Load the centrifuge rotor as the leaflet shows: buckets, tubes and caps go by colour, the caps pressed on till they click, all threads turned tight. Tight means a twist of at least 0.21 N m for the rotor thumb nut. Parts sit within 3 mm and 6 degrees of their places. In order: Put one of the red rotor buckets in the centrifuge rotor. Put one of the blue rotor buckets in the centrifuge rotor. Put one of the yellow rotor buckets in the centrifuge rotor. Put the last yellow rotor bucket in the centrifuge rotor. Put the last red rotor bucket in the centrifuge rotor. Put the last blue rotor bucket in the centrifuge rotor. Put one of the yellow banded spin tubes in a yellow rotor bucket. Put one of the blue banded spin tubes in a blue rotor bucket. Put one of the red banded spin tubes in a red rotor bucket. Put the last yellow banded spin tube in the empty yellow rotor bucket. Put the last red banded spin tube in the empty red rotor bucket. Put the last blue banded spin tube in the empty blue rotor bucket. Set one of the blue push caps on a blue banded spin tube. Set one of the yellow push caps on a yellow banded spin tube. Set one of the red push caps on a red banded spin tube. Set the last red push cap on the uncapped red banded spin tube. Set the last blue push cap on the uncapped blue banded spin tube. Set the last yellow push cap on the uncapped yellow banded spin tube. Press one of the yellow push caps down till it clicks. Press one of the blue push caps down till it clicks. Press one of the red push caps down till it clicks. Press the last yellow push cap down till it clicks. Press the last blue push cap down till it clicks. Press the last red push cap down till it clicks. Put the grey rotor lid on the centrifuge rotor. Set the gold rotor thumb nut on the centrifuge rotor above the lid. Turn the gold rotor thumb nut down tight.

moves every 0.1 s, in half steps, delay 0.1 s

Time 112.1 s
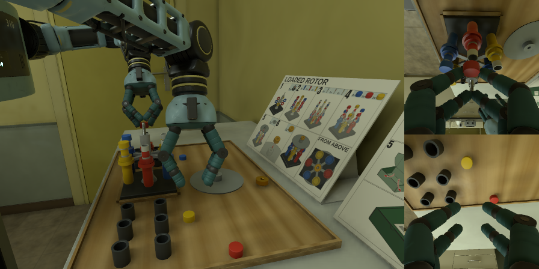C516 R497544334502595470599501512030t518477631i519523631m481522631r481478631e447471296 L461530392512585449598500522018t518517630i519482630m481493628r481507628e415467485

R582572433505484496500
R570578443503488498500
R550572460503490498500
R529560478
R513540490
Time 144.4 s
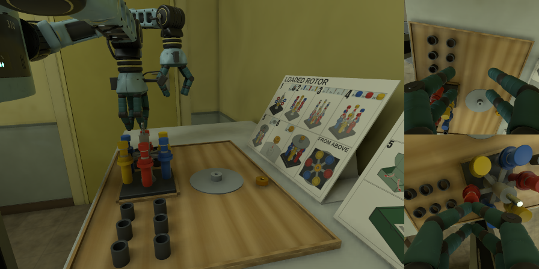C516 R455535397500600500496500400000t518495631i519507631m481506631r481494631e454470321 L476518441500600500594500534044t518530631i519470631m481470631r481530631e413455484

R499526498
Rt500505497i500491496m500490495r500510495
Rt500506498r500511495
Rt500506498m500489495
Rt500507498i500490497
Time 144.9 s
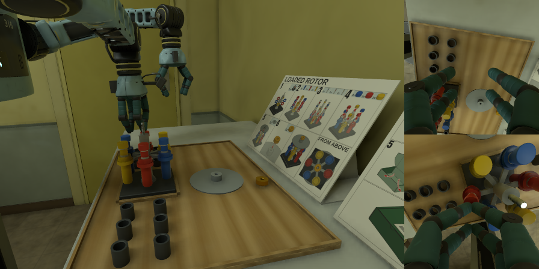C516 R455536397502600500496501400000t518494630i519506630m481506631r481495631e454471321 L476518440500600500594500534044t518530631i519470631m481470631r481530631e413456484

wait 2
R499504498
R500488497t500506498
R506474498t500499499i500497498m500497497r500503497
R515464496t500488501i500510501m500510500r500489500
R541462492t500480501i500519501m500519500r500480500
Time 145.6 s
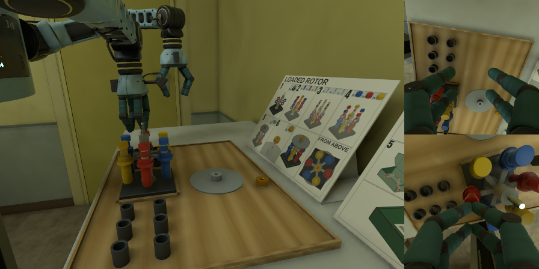C516 R455535397501600500496500400000t518494631i519506631m481506631r481494631e454471321 L477518441500600500594500534044t518530631i519470631m481470631r481530631e413456484

R572472486t500482501i500519501m500519501r500480501e498486494
R603490480t500488500i500514500r500486500
R619510478m500507500
R622530479
R617546479
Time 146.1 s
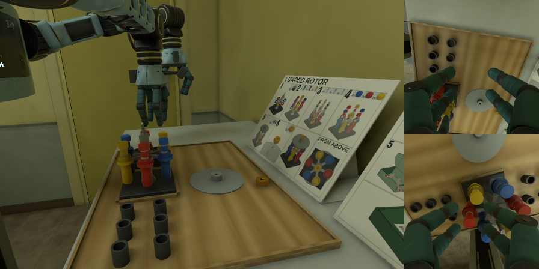C516 R470530394500600500496500400036t518474631i519525631m481525631r481474631e454469320 L476518441500600500594500534044t518530631i519470631m481470631r481530631e413455484

R610562480
R603574480
R592588483
R579598485
R557602490
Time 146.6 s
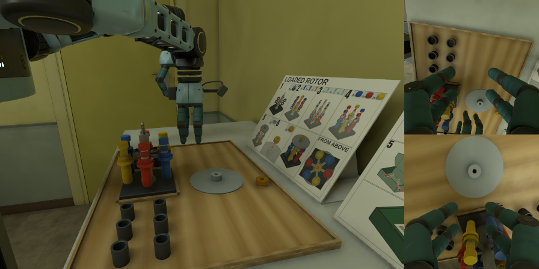C516 R493543391499600500496500400037t518473631i519527631m481527631r481474631e455476325 L476518441500600500594500534044t518530631i519470631m481470631r481530631e413455484

R537594492
R519574496
R508552497
R502530499
hold
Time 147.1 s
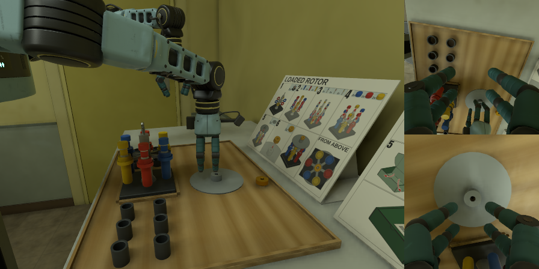C516 R502560389500600500496500400037t518473631i519527631m481527631r481474631e454486332 L476518441500600500594500534044t518530631i519470631m481470631r481530631e413455484

hold
hold
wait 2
R498504497
R498510497500498500500
R498520494
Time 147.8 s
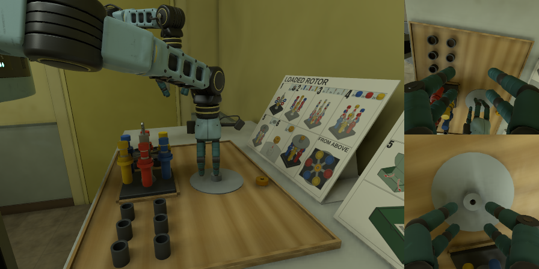C516 R502562389500600500496500400037t518473631i519527631m481527631r481474631e454487332 L476518441500600500594500534044t518530631i519470631m481470631r481530631e413455484

R498528497
R498528497
R497522500t500506500i500494500m500494500r500506500
R497512500500502500500t500512500i500488500m500488500r500512500
Rt500512500i500488500m500488500r500512500
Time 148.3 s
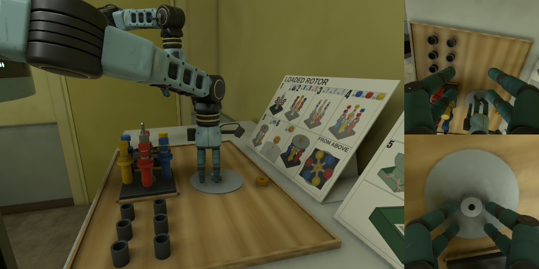C516 R502567389500600500497500400036t518474631i519526631m481526631r481474631e454489333 L476518441500600500594500534044t518530631i519470631m481470631r481530631e413455484

Rt500506500i500494500m500494500r500506500
R497500500500502500500t500504497i500492496m500494497r500505497
Rt500510495i500483493m500488494r500512494
Rt500514493i500477489m500483491r500517491
Ri500478491r500514493
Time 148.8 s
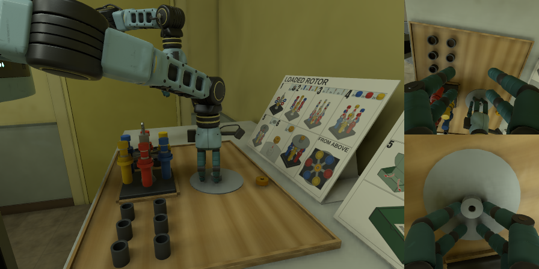C516 R502568389500600500496500400024t518480631i519521631m481513629r481487629e453490334 L476518441500600500594500534044t518530631i519470631m481470631r481530631e413455484

Rt500516494i500476490m500490495r500510495
Rr500508497
hold
R496496498
hold
hold
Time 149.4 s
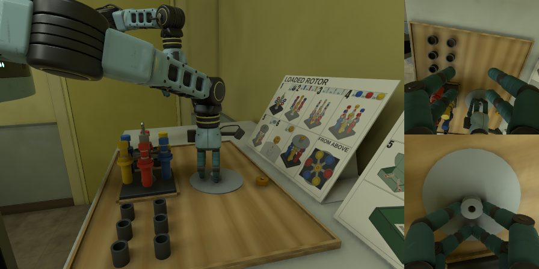C516 R502568389500600500496500400023t518481630i519520631m481506626r481494626e453490334 L476518441500600500594500534044t518530631i519470631m481470631r481530631e413455484

hold
R499480498
R497460500
R494422499
R489392498
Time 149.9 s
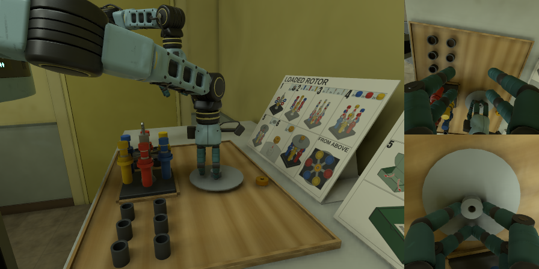C516 R502564389500600500496500400023t518481630i519520631m481506626r481494627e454488333 L476518441500600500594500534044t518530631i519470631m481470631r481530631e413455484

R479368496
R465362494
R446364491
R427372490
R408386487e491440444
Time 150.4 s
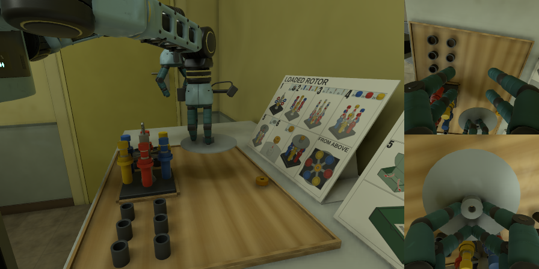C516 R496539388501600500496501400023t518481630i519520631m481506626r481494627e455476324 L476518441500600500594500534044t518530631i519470631m481470631r481530631e413455484

R391402485e487446442
R377424483
R367442483
R367466483
R377488483
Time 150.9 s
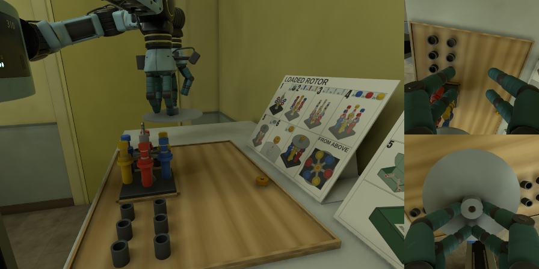C516 R473521385501600501496501400023t518481630i519520631m481506626r481494627e452466312 L476518440500600500594500534044t518530631i519470631m481470631r481530631e413455484

R408506487
R438516491
R468514497
hold
hold
